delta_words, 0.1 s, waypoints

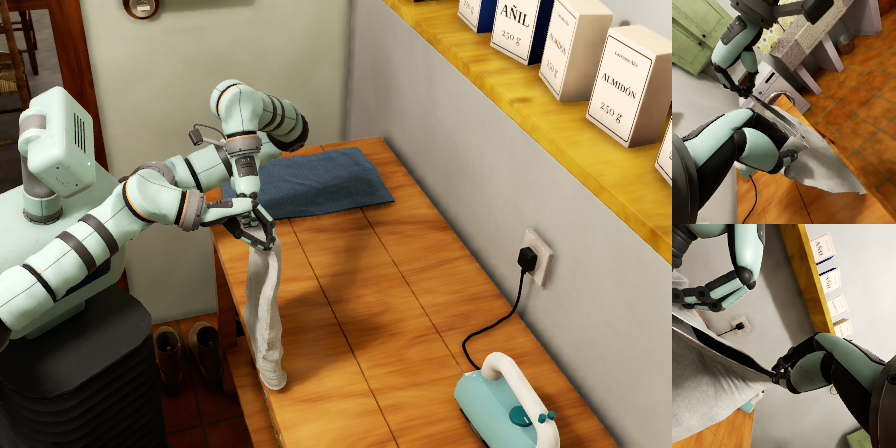R -88 727 938, 60 79 -15, 78 -53 32, 0, tips 12 37 103, 19 46 106, 4 42 103. L -133 776 1070, 0 100 -1, -32 1 95, 2, tips 14 -34 102, 17 -49 105, 4 -49 105. Camera 1924, 2 59 81, 100 -4 0

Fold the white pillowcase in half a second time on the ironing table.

R left 2 up 1 near 1 tipaway 0t503515493i498487494m500499499 L left 2 up 1 tipaway 0 close 2t501486494i500513495m499505498
